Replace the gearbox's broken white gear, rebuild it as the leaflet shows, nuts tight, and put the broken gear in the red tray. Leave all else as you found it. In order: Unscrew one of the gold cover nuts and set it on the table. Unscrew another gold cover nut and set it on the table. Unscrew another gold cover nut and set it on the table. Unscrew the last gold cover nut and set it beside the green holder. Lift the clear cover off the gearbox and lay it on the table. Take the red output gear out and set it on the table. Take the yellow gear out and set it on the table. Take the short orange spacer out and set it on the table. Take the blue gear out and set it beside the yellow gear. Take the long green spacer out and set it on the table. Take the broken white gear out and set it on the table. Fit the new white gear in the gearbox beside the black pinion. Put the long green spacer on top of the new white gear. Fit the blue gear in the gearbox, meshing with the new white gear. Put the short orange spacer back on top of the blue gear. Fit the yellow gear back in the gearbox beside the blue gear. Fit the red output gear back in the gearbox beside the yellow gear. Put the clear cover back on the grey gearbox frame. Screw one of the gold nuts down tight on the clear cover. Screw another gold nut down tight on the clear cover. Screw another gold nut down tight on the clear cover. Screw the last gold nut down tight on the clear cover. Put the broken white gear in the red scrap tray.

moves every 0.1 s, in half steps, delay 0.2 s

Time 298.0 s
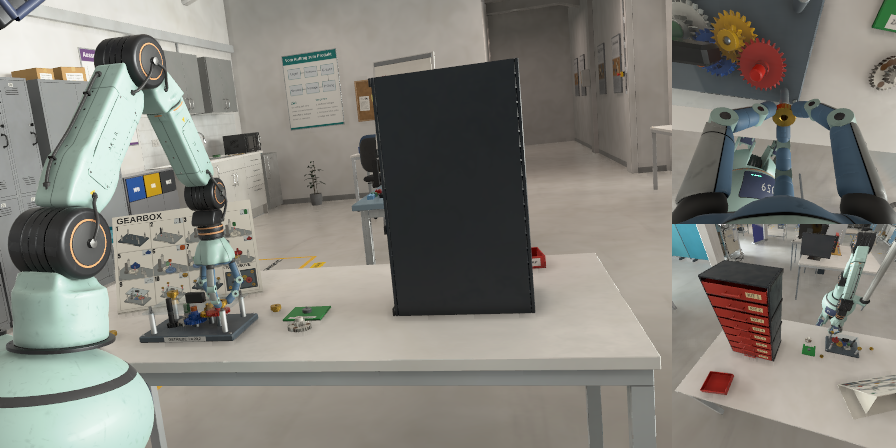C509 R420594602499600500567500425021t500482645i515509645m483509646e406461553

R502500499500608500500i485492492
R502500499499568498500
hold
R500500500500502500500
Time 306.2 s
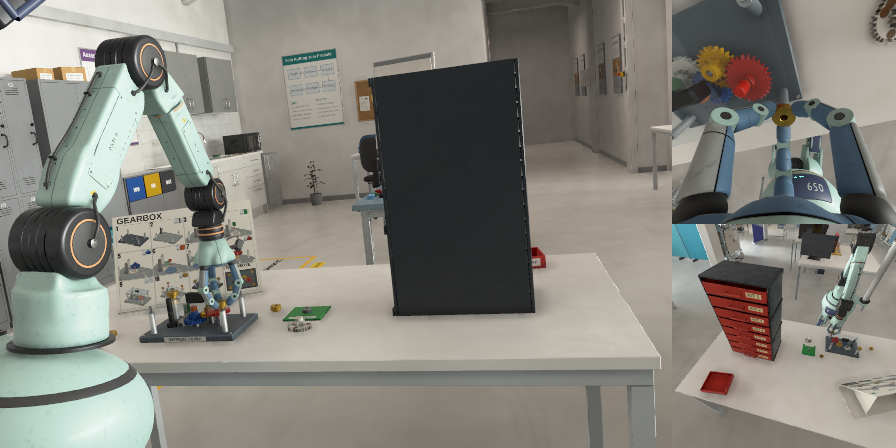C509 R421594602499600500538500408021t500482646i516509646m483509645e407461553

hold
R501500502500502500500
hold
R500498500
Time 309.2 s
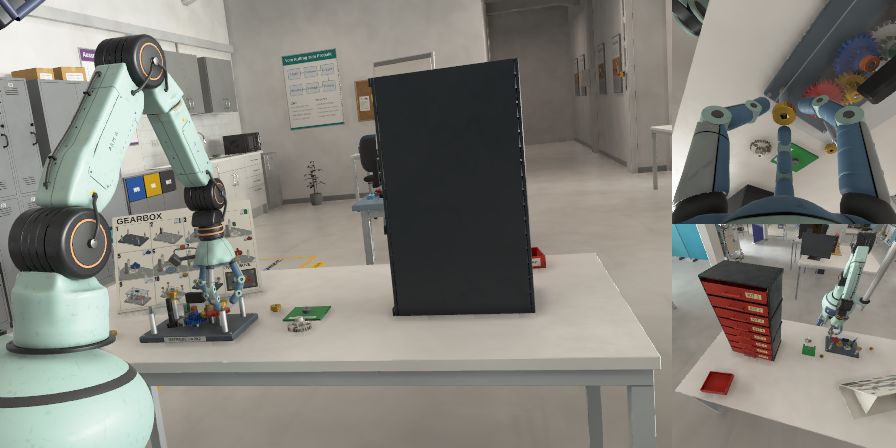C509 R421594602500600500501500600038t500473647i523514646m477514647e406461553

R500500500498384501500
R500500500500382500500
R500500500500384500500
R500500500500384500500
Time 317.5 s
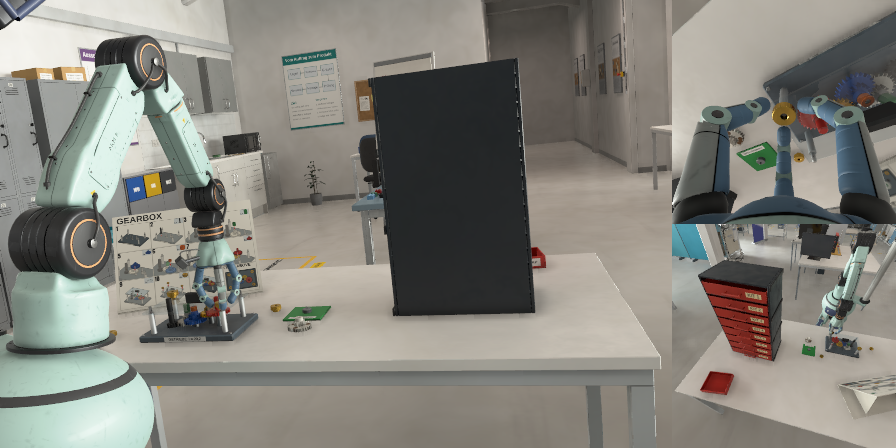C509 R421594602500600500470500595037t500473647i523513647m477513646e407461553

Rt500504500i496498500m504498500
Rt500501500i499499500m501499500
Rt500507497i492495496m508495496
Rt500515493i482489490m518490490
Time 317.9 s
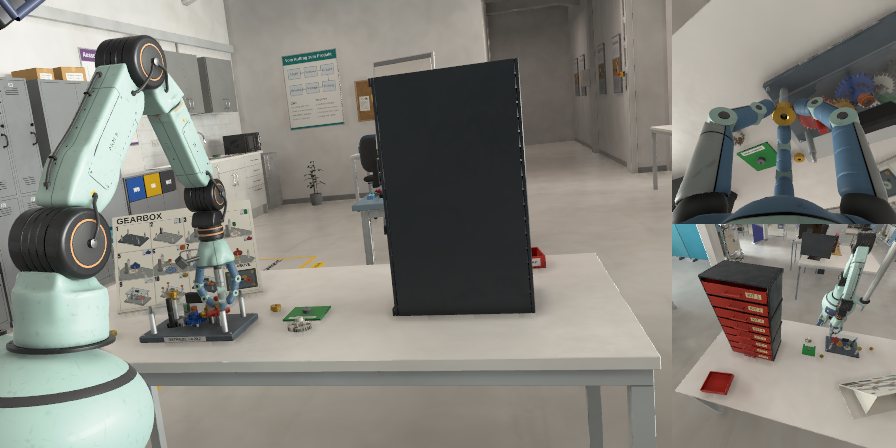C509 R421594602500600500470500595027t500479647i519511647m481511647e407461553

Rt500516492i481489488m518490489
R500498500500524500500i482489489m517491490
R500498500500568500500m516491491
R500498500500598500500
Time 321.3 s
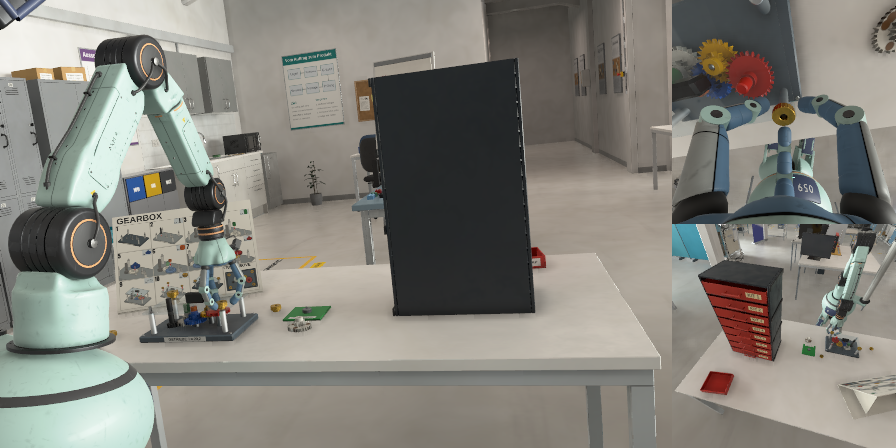C509 R421594602500600500556500417039t500473646i524513646m477514646e406461553

R450472517500446500500
R424478525500426500500
R409486531501414502500
R400492534501408502500i500501500
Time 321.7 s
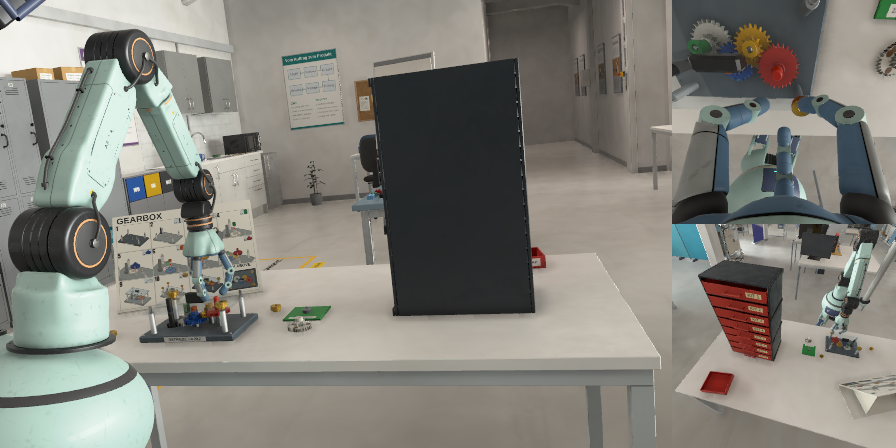C509 R412588604500600500578500438039t500473646i524513646m476514646e403458550

R397494533499406503500
R395496534498404501500
R395500534501404502500
R395504534501406502500
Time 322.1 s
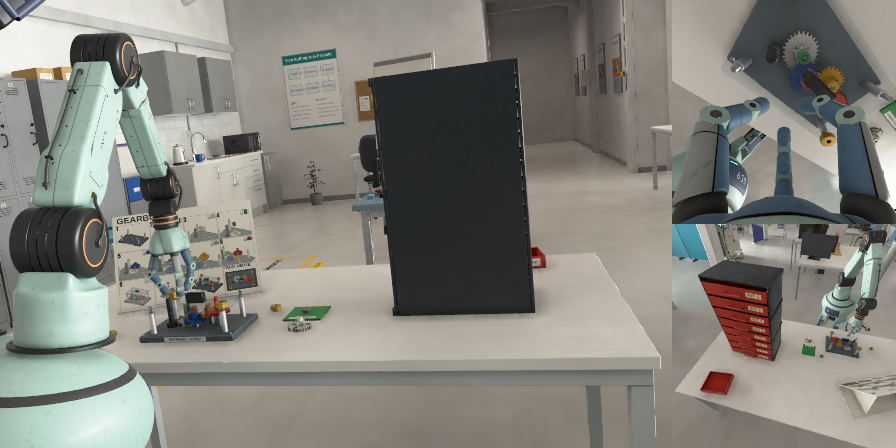C509 R390586611500600500600500504040t500472646i524514646m476514646e395458553

R396508536501404502500
R398514535499404503500
R401524533499406503500
R403536532501406502500
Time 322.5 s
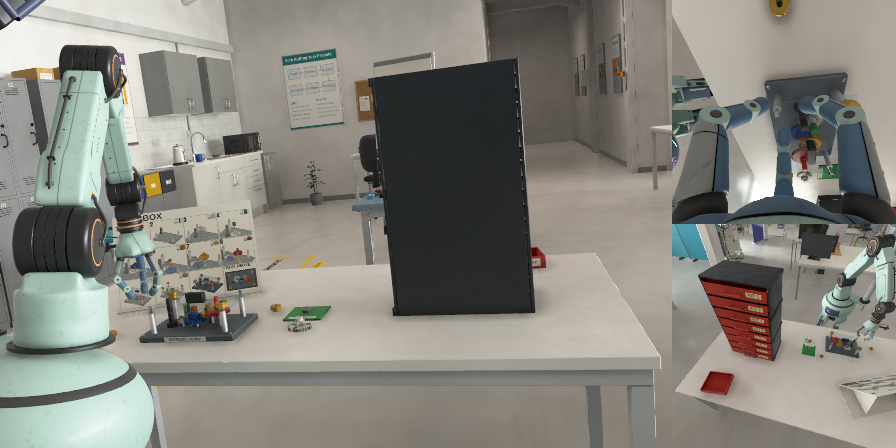C509 R367587619501600500571500570040t500472646i524514646m476514646e385461559

R415548528501410502500
R437558522501420502500
R460558514501434502500
R478552506501448502500
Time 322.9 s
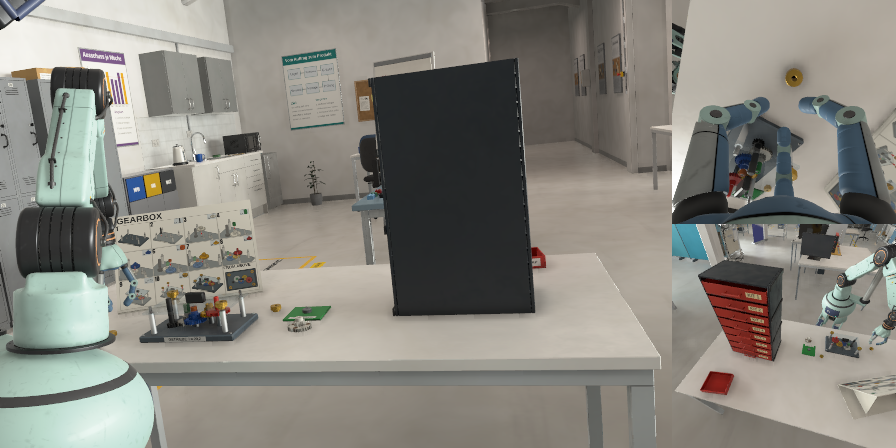C509 R347596625500600500509500600040t500472646i524514646m476514646e374470568

R490538503501464502500
R498522501501480502500
R500510500500490500500
R500504500
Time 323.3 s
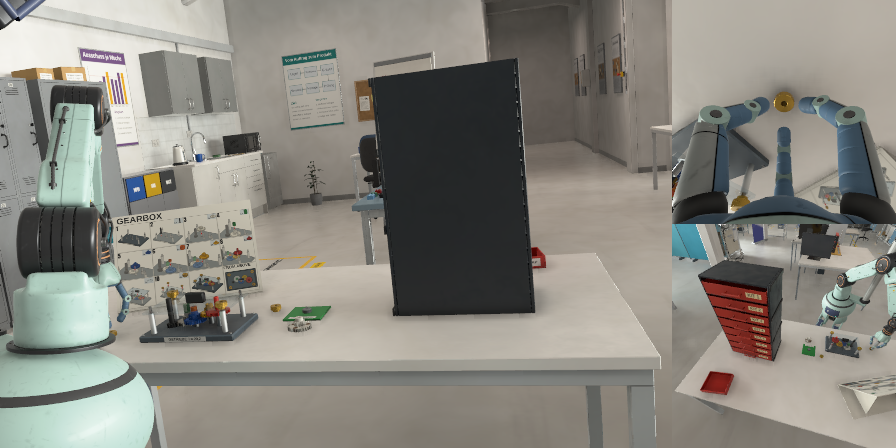C509 R342606626500600500473500596040t500472646i524514646m476514646e369479575

hold
hold
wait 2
R500510500
R499520498
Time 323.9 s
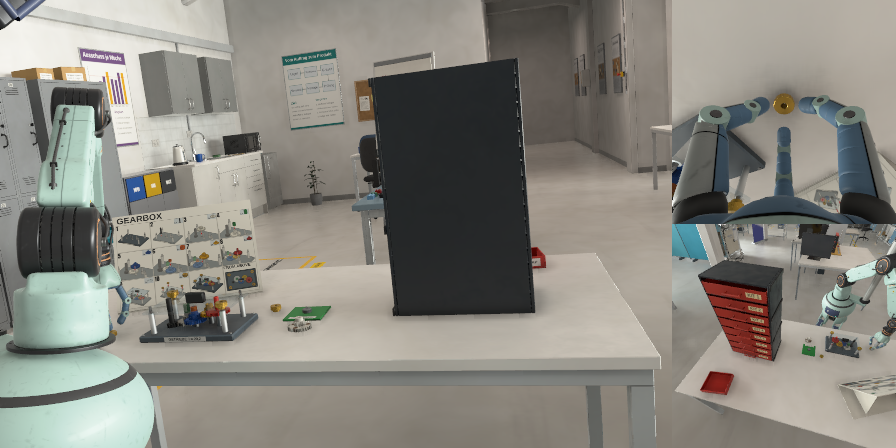C509 R342607626500600500471500596040t500472646i524514646m476514646e368479575

R499524498
R499524498
R500516500
R500506500
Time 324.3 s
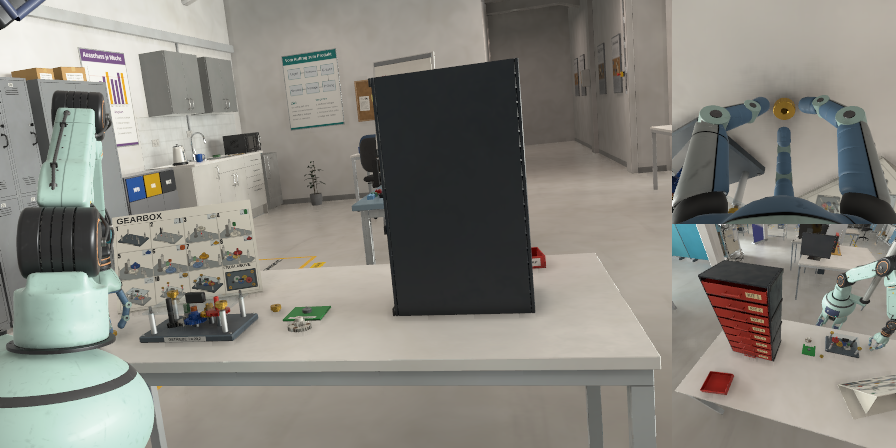C509 R342611626500600500471500596040t500472646i524514646m476514646e368482577

R500502500
hold
hold
Rt500504500i497498500m504498500
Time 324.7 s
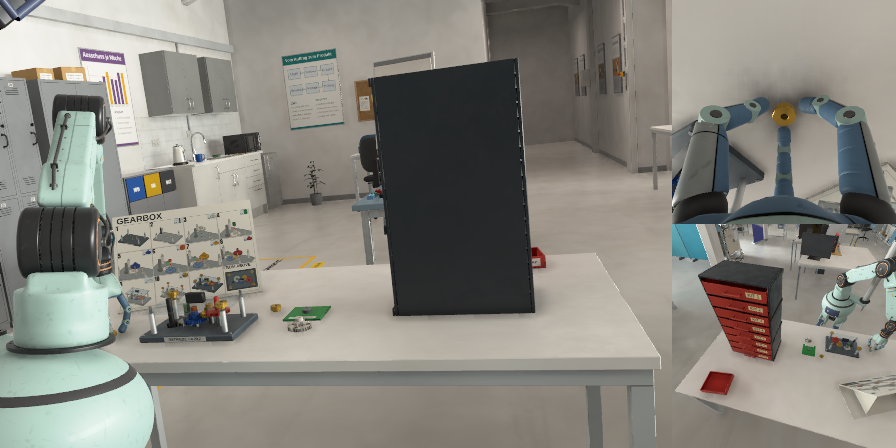C509 R342613626500600500471500596040t500472646i524514646m476514646e368483577

hold
Rt500504500i497498500m504498500
Rt500504500i496498500m504497500
Rt500504500i497498500m504497500
Rt500504500i496498500m504498500
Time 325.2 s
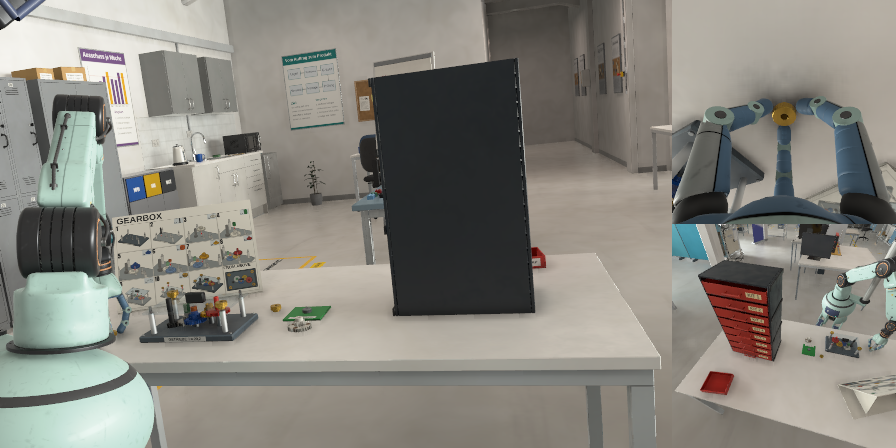C509 R342613626500600500471500596030t500478646i520512646m480512647e368483577

Rt500502499i498499499m503499499
Rt500506498i493496497m508496496
Rt500509496i489493495m512493494
R500496500t500509496i488493494m512492494
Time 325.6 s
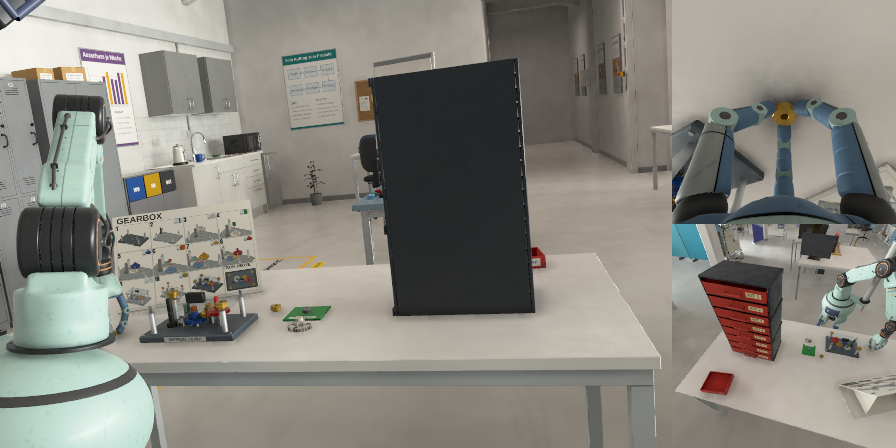C509 R342613626500600500471500596023t500481646i517510646m483510646e368483577

R500490500500494500500
R502474499500464500500m511494494
R503458498500432500500
R507448496500414500500t500509496i488493494m512493494
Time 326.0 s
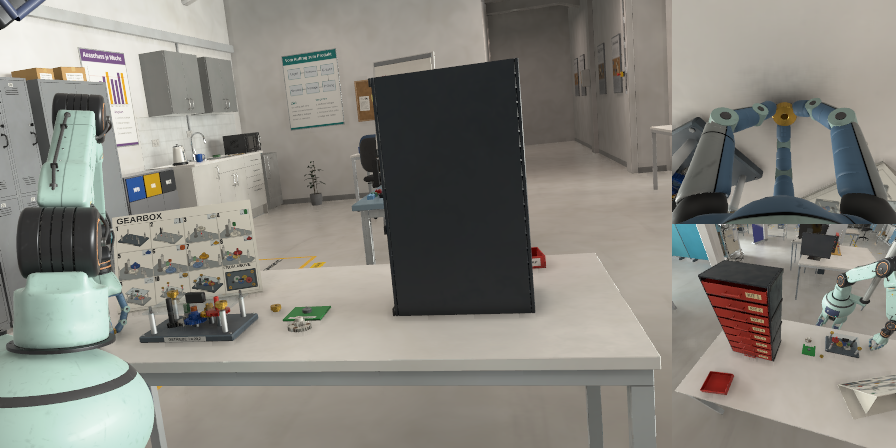C509 R342611626500600500466500594021t500482646i517510646m484509646e368482577

R511444496500404500500t500511495i486492493m514492493
R518444492500398500500t500512494i484491491m515491491
R526450490500398500500t500513494i483490491m516491491
R537458484499398498500
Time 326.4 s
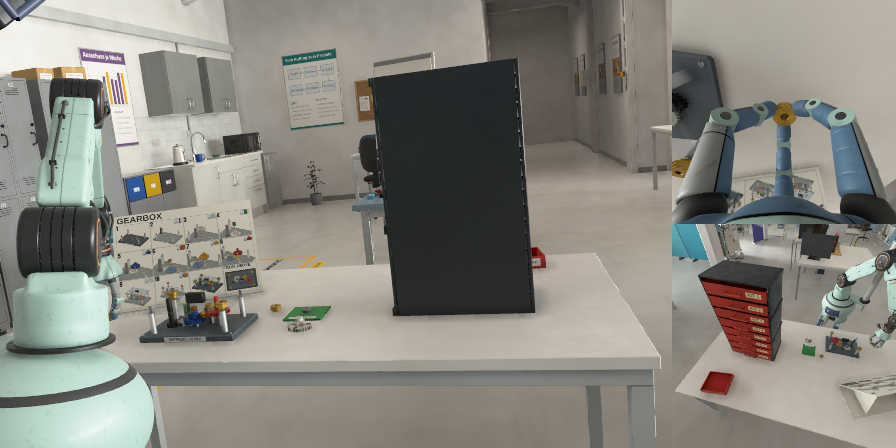C509 R345598625500600501410499543021t500482646i517510645m484509645e371472570

R545468481499398498500
R551480480498400501500
R553488479498398501500
R554494478499398498500
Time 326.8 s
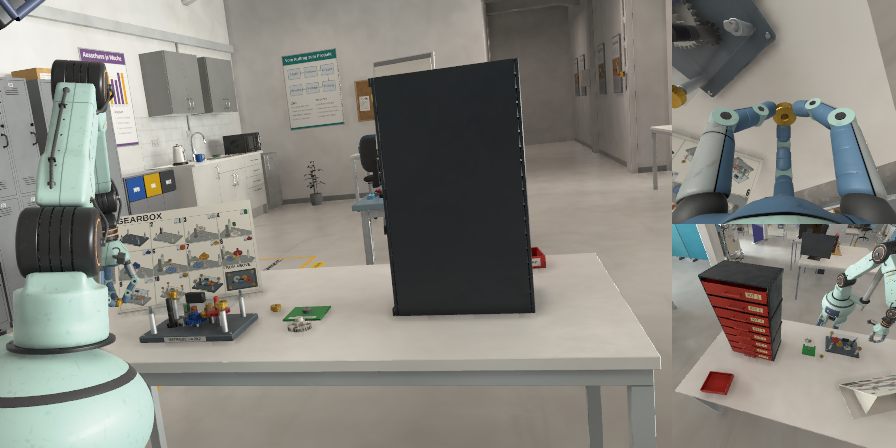C509 R353591622500600501403500477021t500482645i516509645m484508645e376467565

R553498476501400497500
R553500476500398500500
R553500476500402500500
R545500481499420498500
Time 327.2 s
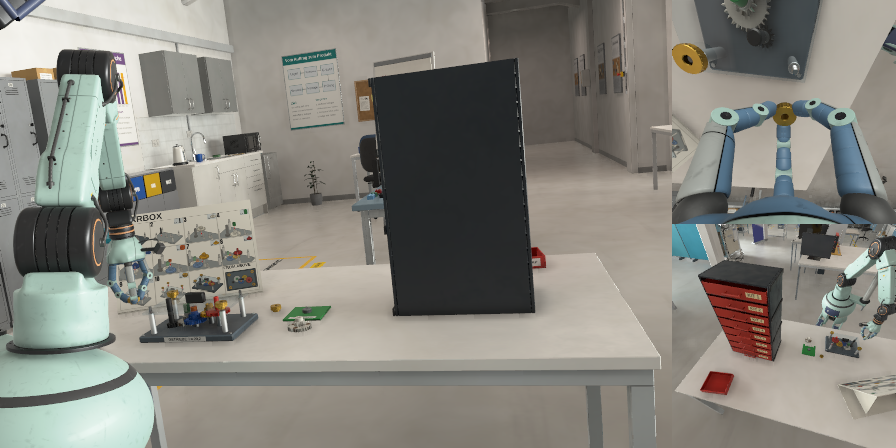C509 R366590616499600500456500410020t500482645i516509645m484508645e383462560

R532498487499442498500
R517500493500466500500
R508500498500484500500
hold
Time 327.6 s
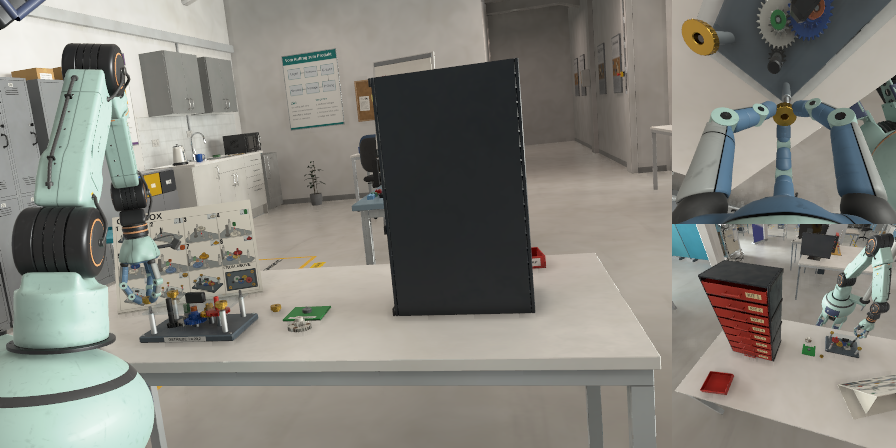C509 R374590613500600500500500400020t500482645i516509645m484508645e387461558

hold
hold
R497504499
R496510498
R497512499
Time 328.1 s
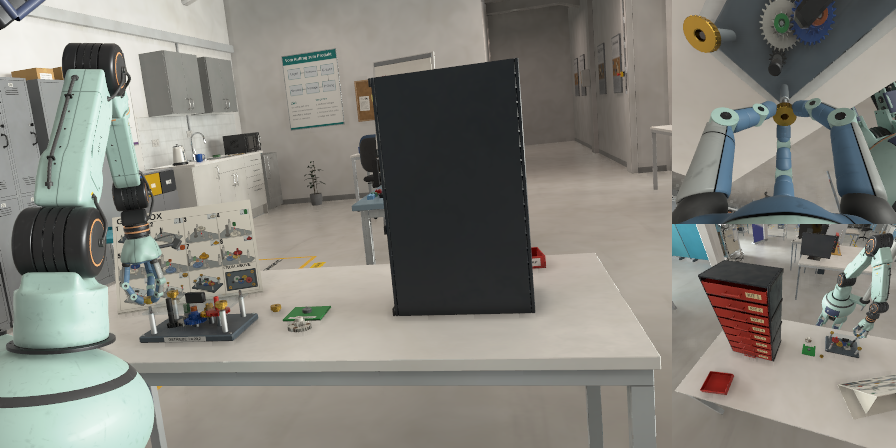C509 R374590613500600500502500400020t500482645i516509645m484508645e387461558

R498510501
R500510500
R500514500
R499512498
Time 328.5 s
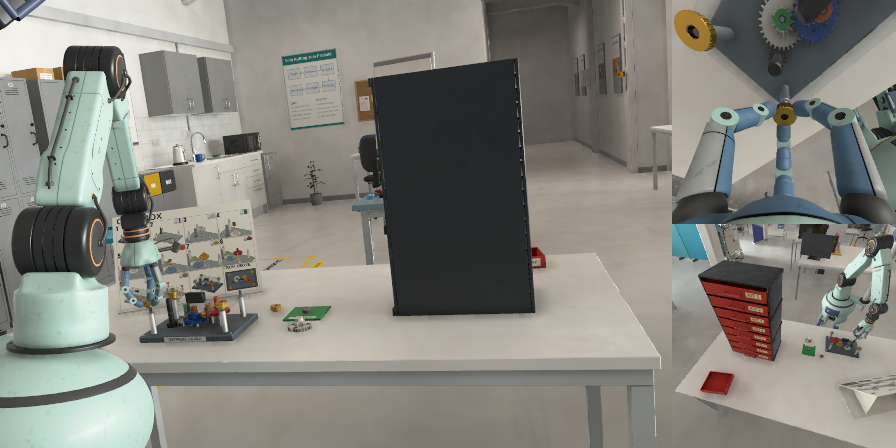C509 R374592613500600500502500400020t500482646i517509645m485508645e387462560

Ri482490490m515492492
hold
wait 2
R497502499500506500500
R497502499500548500500
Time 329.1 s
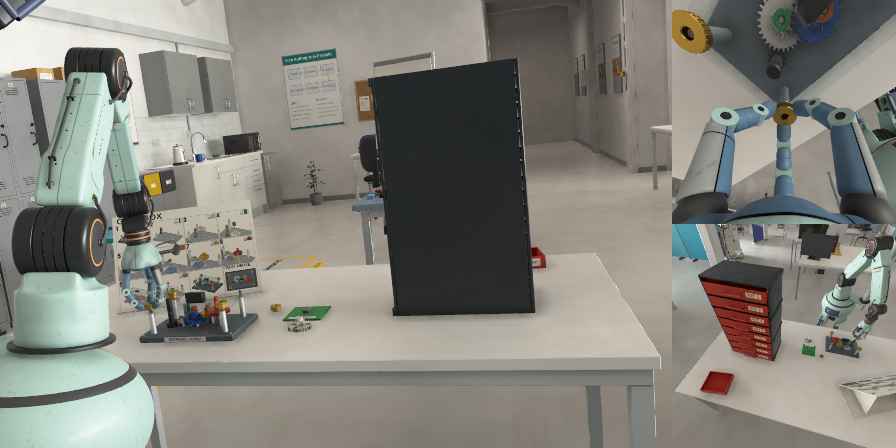C509 R374594613500600500502500400020t500482645i517509646m485508645e387463560

R497502499500594500500
R499502498500614500500
R499502498500618500500
R499502498500618500500
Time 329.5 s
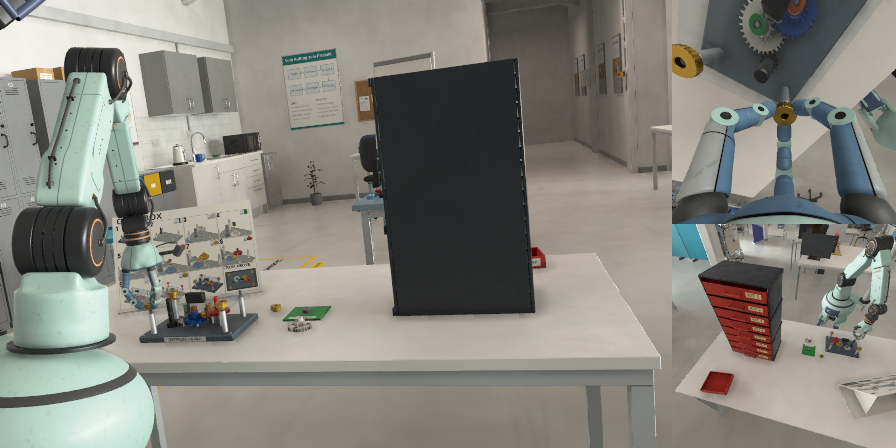C509 R374594613500600501457501410020t500482646i517509646m485509645e387463560

R499502498498616501500
R499502498498618501500
R496502498500618500500i482492490
R496502498500618500500
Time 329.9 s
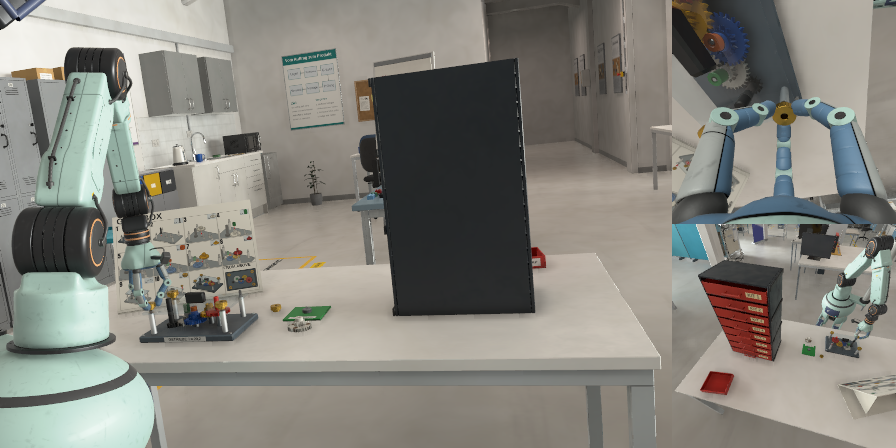C509 R374594613500600500406500466020t500481646i517508645m485508645e387463561

R497502499500618500500
R497502499500618500500
R497502499500618500500
R497502499500618500500
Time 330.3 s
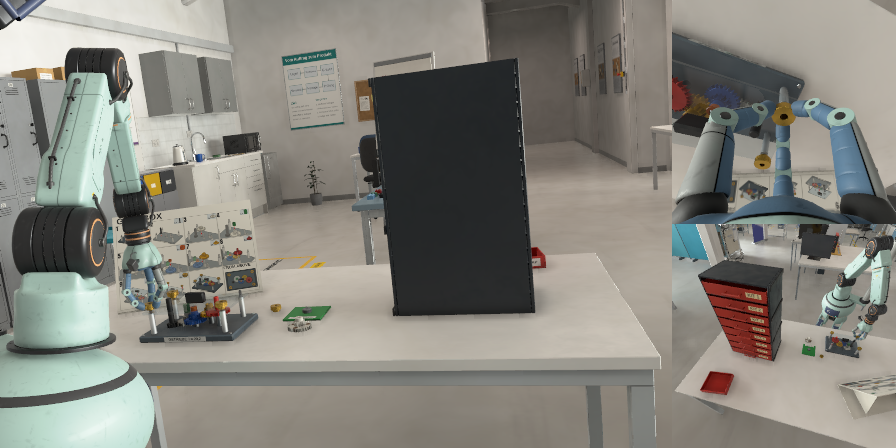C509 R374594613500600500421500561020t500481646i516509645m484507645e387463561

R497502499500620500500
R497502499502618499500
R497502499502618499500t500514493i485491491m517493492
R497500499501618502500
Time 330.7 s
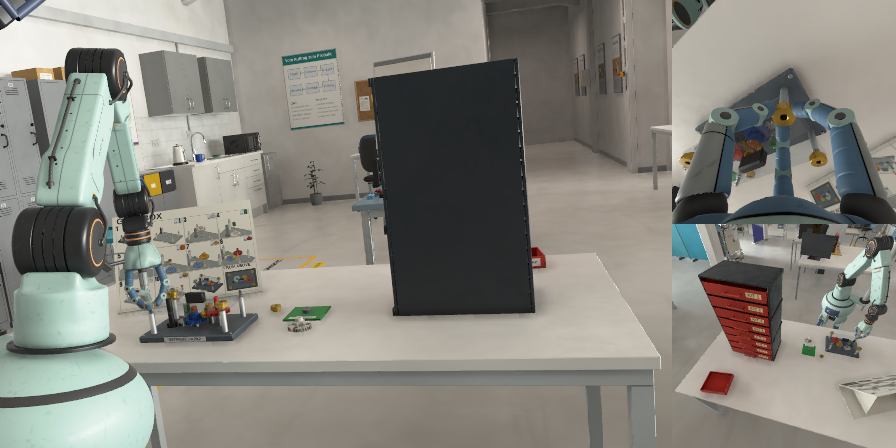C509 R374594613500600500487500599021t500482646i515509645m484508646e387463561

R498500501501620502500
R498502501502618499500
R498500501502618499500
R498500501500618500500
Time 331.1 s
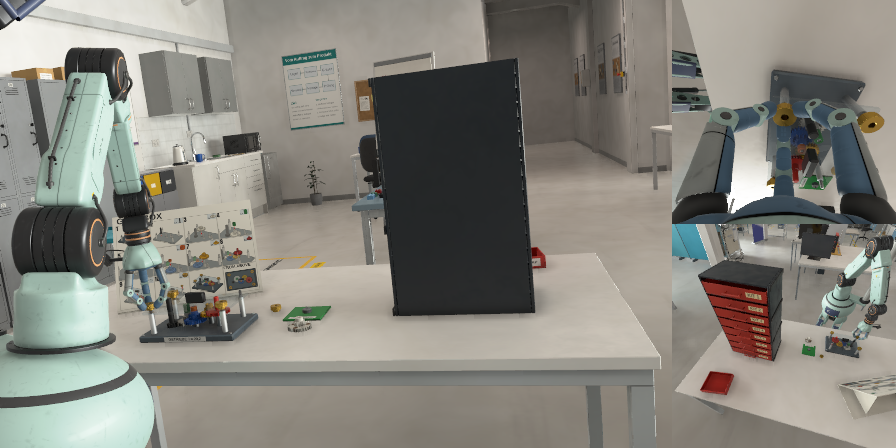C509 R374594613500600500569500573021t500482645i516510645m484509646e387463561

R499502503500618500500
R499500503502616499500
R501500502502616499500
R501500502500616500500
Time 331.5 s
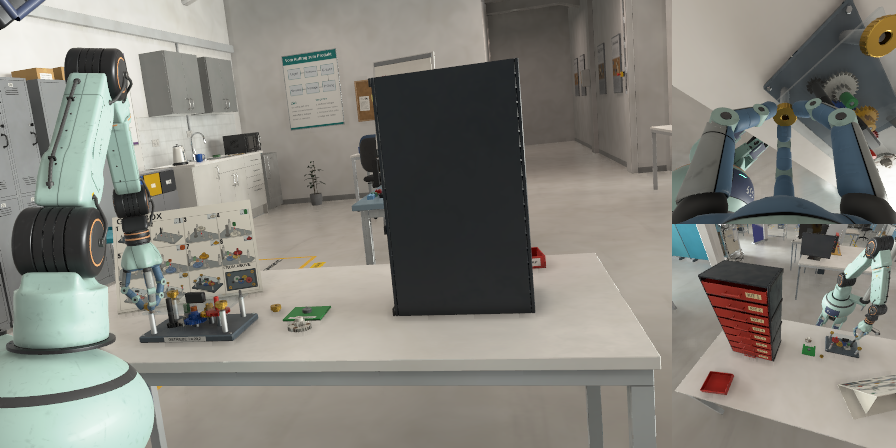C509 R374594613500600500598500480021t500483645i516510645m484509646e387463561

R500500500500608500500
R500500500502566499500
hold
Rt500510495i486491492m513493493
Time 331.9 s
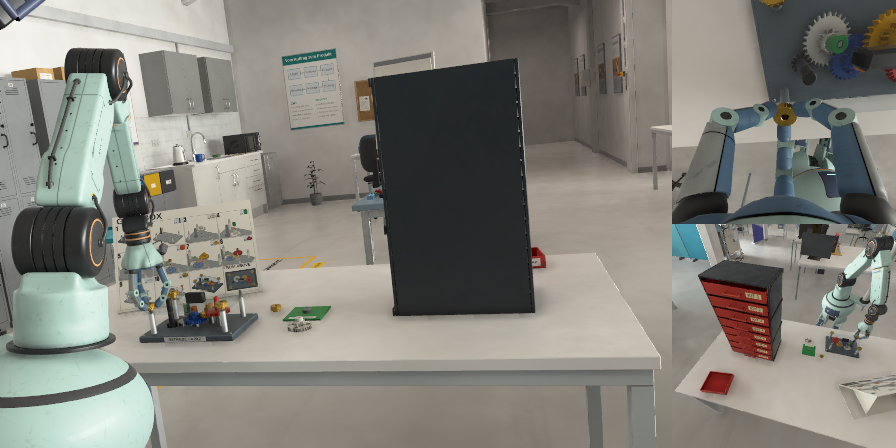C509 R374594613500600500558500418020t500483645i516510645m484509646e387463561

R500500500500500500500t500508497i488493495m510495495
Rt500506497i491495496m508496496
Rt500502499i497498499m503499499
Rt500499500i501500500m499500500
Rt500497500i502501500m498501500
Rt500496500i504502500m496502500
Rt500494500i505503500m493504500
hold
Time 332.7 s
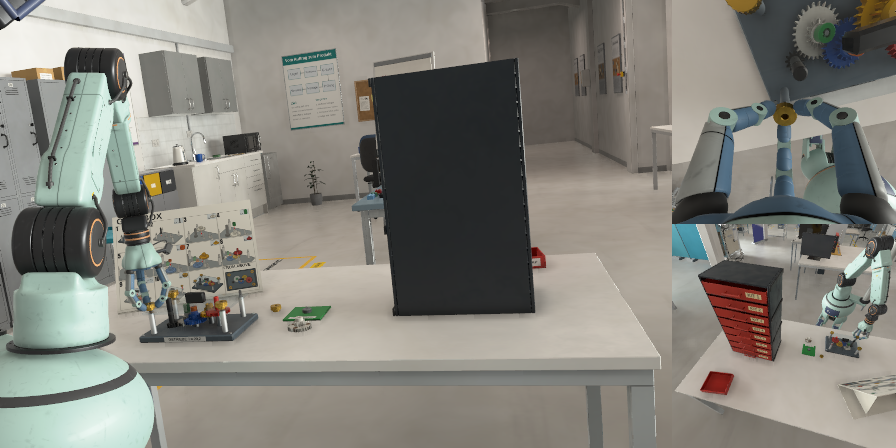C509 R374594613500600500549500413026t500480646i519511646m483510646e387463561

Rt500496501m497502501
R500500500500492500500
R500500500500450500500
R500500500500406500500i500500501
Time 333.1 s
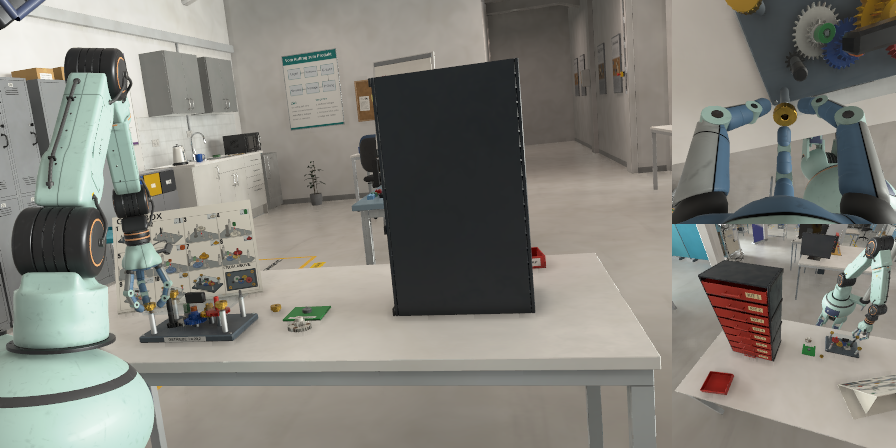C509 R374594613500600500549500413037t500474646i523513646m477514646e387463561

R500500500498388501500
R500500500498384501500
R500502500500382500500
R500500500500382500500
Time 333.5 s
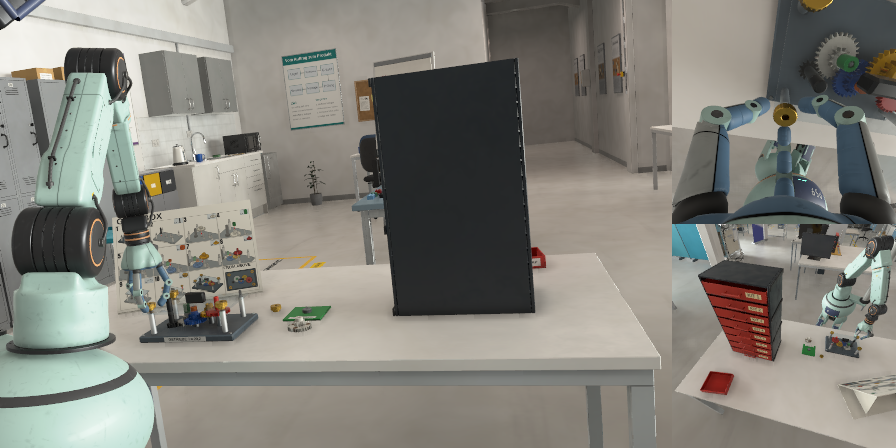C509 R374594613500600500589500455038t500473647i524514647m477514647e387463561

R500500500500384500500
R500500500498384501500
R502500499498384501500
R500500500500384500500
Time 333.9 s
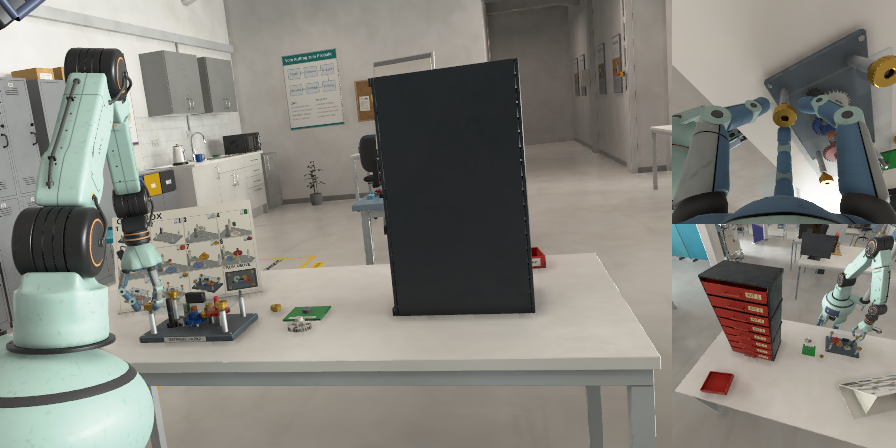C509 R374594613500600500591500542038t500473647i523513647m477514647e386463561

R500500500500382500500
R500500500498384501500
R500500500498384501500
R500500500500384500500
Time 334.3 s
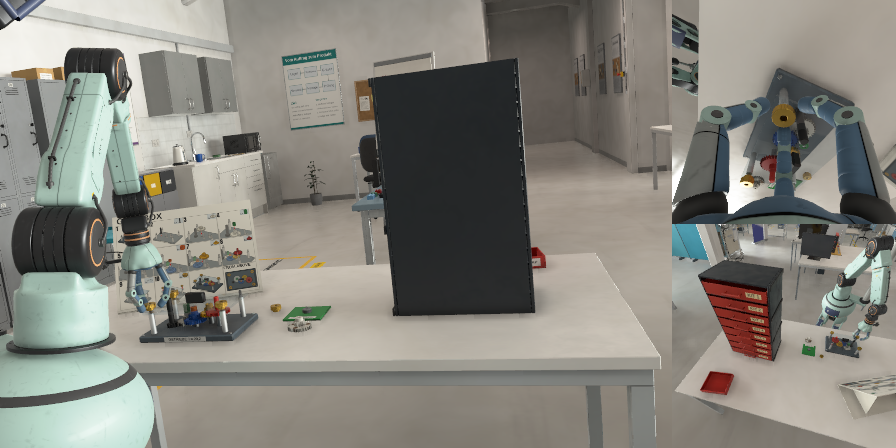C509 R374594613500600500524500597038t500473647i523513647m477514647e386463561

R500500500500384500500
R500500500500384500500
R500500500498382501500
R500500500498384501500
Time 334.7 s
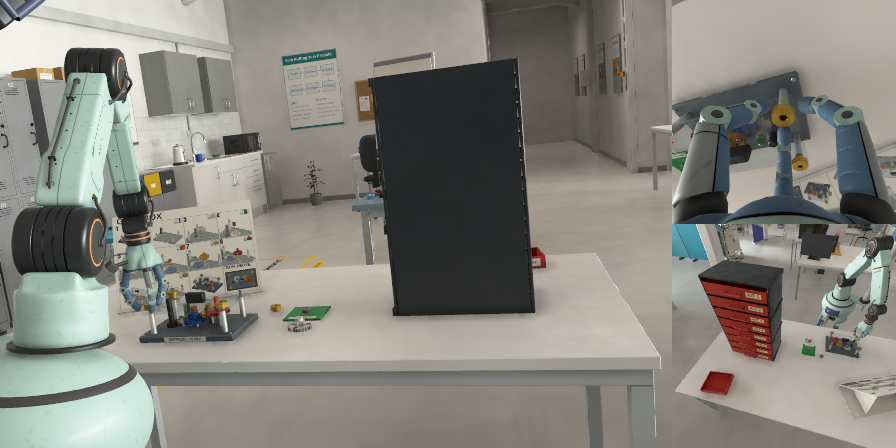C509 R374594613500600500440500580038t500473647i523513647m477514647e387463561

R500500500500382500500
R500500500500384500500
R500500500500384500500
R500500500500384500500
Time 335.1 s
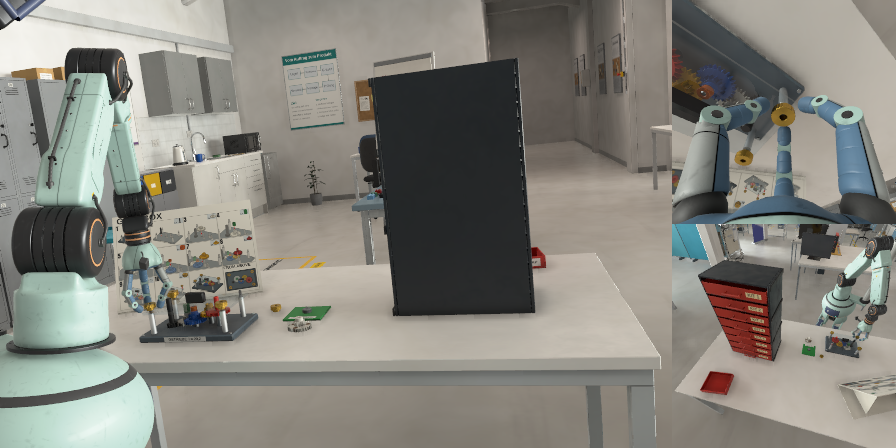C509 R374594613500600500400500503038t500473647i523513647m477514647e387463561

R500500500500384500500
R500500500500384500500
R500500500500382500500
R500500500500392500500
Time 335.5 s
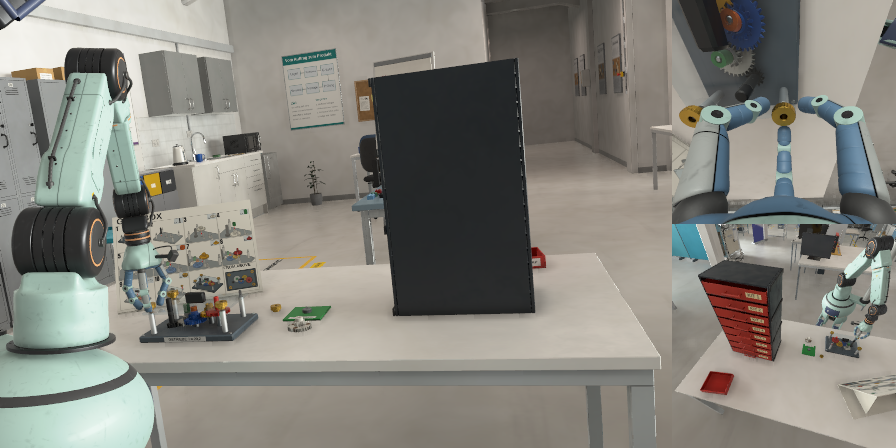C509 R374594613500600500443500418038t500473647i523513647m477514647e387463561

R500500500500434500500
R500500500500476500500
hold
hold
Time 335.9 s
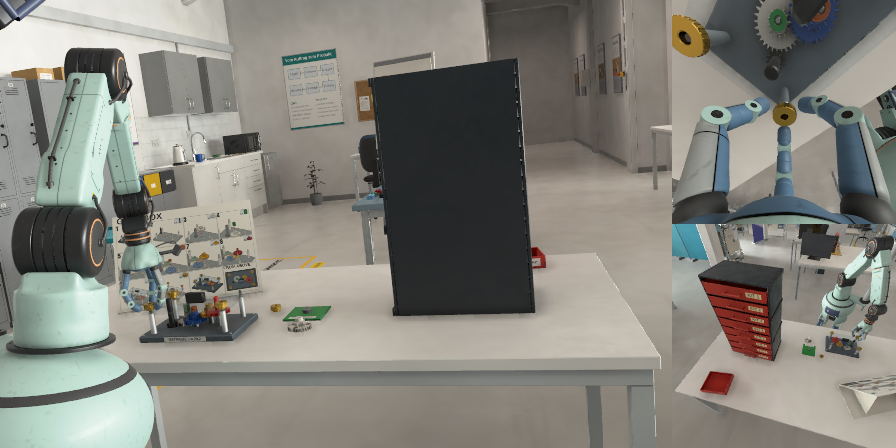C509 R374594613500600500502500400038t500473647i523513647m477514647e387463561

Rt500505500i495497500m505497500
hold
Rt500505500i495497500m505497500
Rt500501500i498499499m502499499
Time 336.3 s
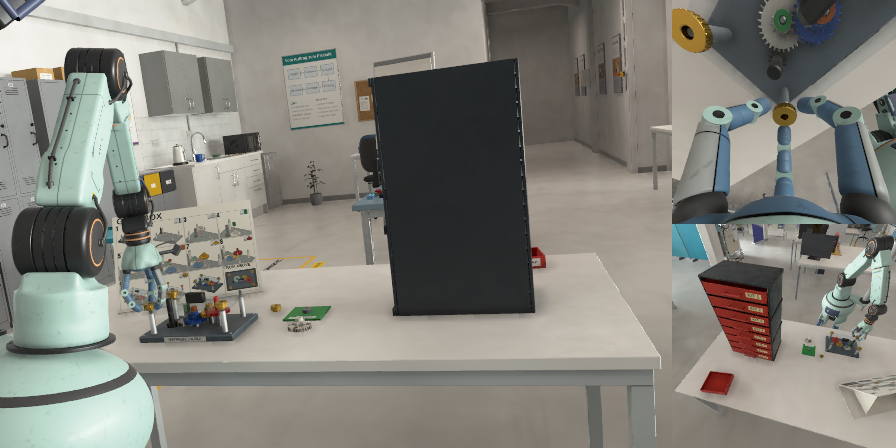C509 R374594613500600500504500400031t500477647i520512647m480512647e387463561

Rt500505498i493496497m507496497
Rt500509496i487493494m512492494
Rt500514494i481489490m518489490
Rt500508497i487492494m512493494
R501500502500508500500
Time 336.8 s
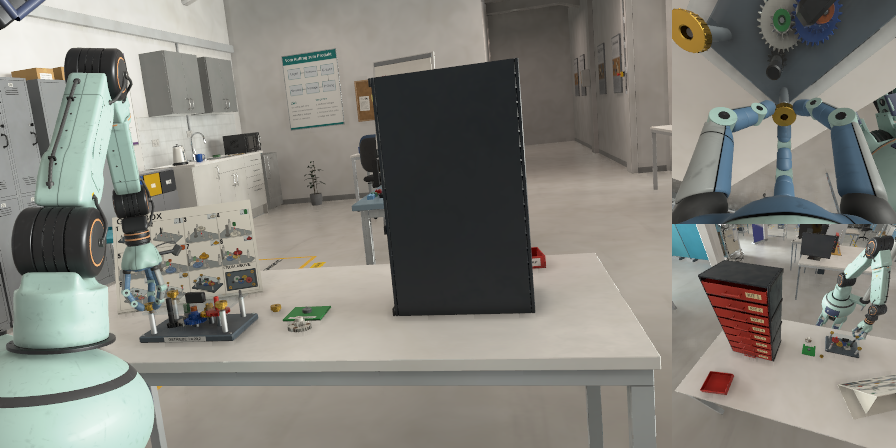C509 R374594613500600500503500400022t500481645i517510646m484509646e387463561

R501500502500550500500
R500500500500594500500t500509496i487492493m512492493
R500500500500612500500t500510495i485492491m513491492
R500500500500614500500t500512494i483491490m515490491
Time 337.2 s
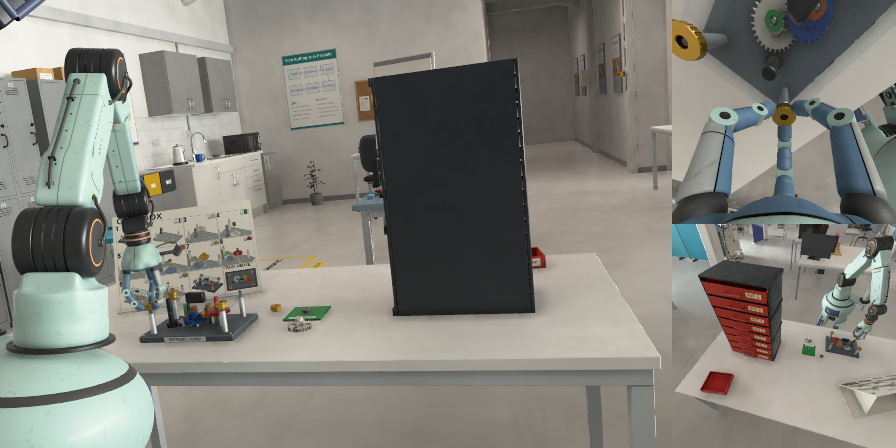C509 R374594613500600500477500403021t500481646i517509646m485510646e387463561

R500500500500616500500i482491490m516490490
R500498500500616500500
R500498500500616500500
R500500500500616500500
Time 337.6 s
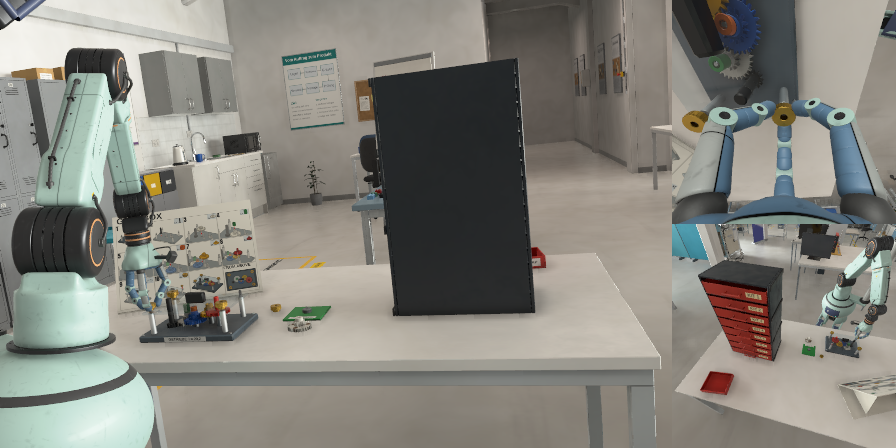C509 R374594613500600500410500456021t500481645i516509646m485509645e387463561

R500498500500618500500
R500498500500616500500
R499500498500616500500
R499498498500616500500
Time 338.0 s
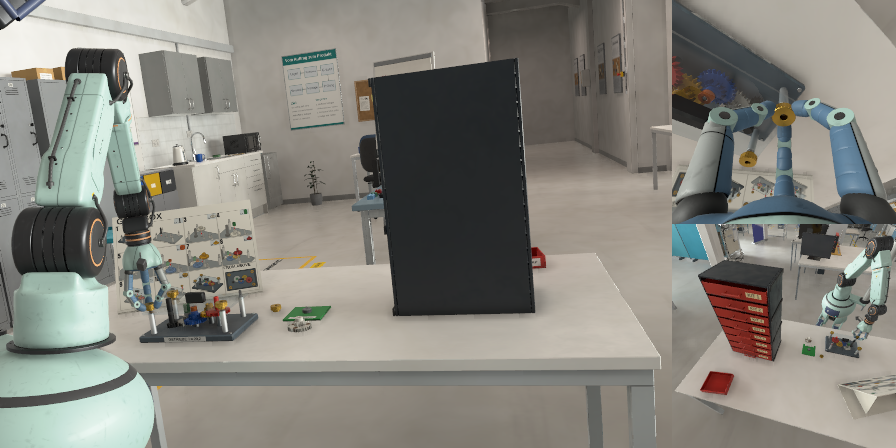C509 R374594613500600500405500531021t500481645i516509646m485509645e387463561

R499498498500616500500
R499500498500616500500
R497498499500618500500m516489490
R497498499500616500500
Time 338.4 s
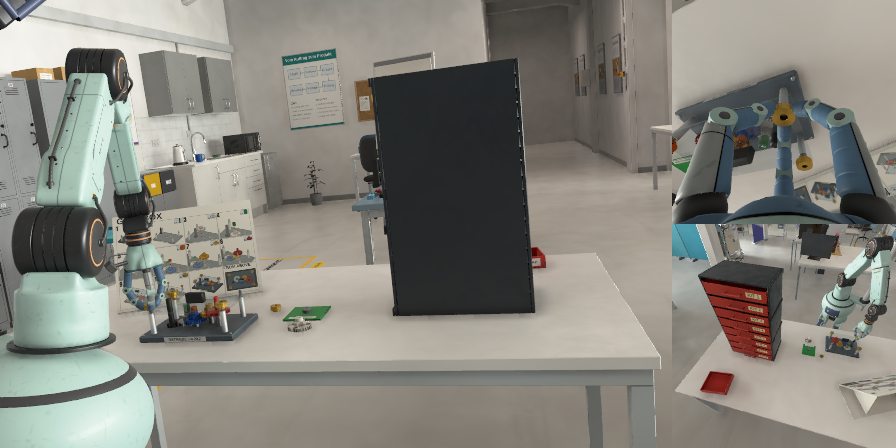C509 R374594613500600500465500594021t500481645i516509646m485509645e387463561

R497500499500616500500
R497498499500616500500
R497498499500616500500i484489490
R498500501502616499500
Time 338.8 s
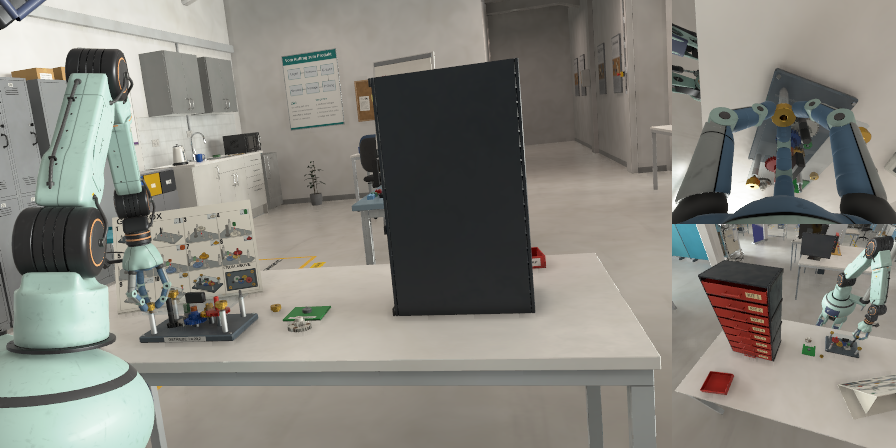C509 R374594613500600500560500580021t500482645i515510646m484509645e387463561

R498498501502616499500
R497498499500618500500
R498500501500618500500
R498498501500616500500
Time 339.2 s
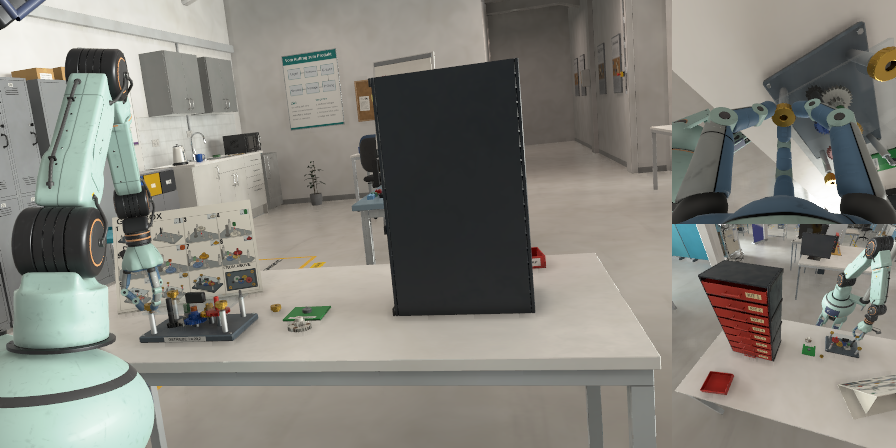C509 R374594613500600500599500515021t500482645i516510646m485509645e387463561

R498498501502616499500
R498500501502608499500
R498498501500568500500
hold
